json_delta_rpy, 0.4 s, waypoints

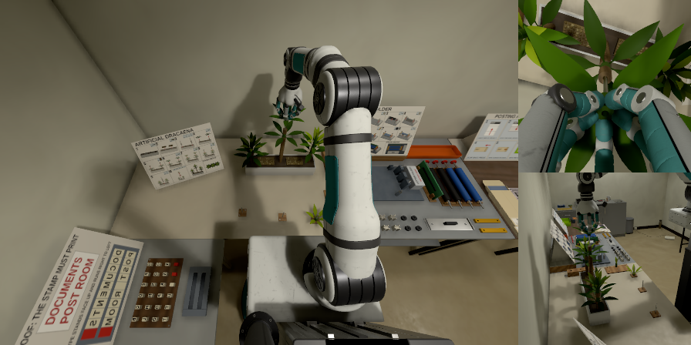R 715 57 432, -1 -1 -100, 60 80 -1, 13, tips 0 -14 146, 13 -4 146, 9 12 145, -9 12 146, -13 -4 146. Base. Head 0 57. Camera 14 187 1048, 54 0 -84, 0 -100 0

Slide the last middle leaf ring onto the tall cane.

{"arm": {"position": {"x": -0.1, "y": -0.4, "z": -16.5}, "grip": 0.00, "thumb": {"thumb_x": 0.0, "thumb_y": 7.1, "thumb_z": -3.9}, "index": {"index_x": -11.1, "index_y": 5.6, "index_z": -7.0}, "middle": {"middle_x": -6.4, "middle_y": -8.9, "middle_z": -5.7}, "ring": {"ring_x": 8.1, "ring_y": -10.6, "ring_z": -7.7}, "little": {"little_x": 11.9, "little_y": 2.3, "little_z": -7.0}}, "base": {"forward": -0.1, "left": 0.0, "turn_left": 0.0}}
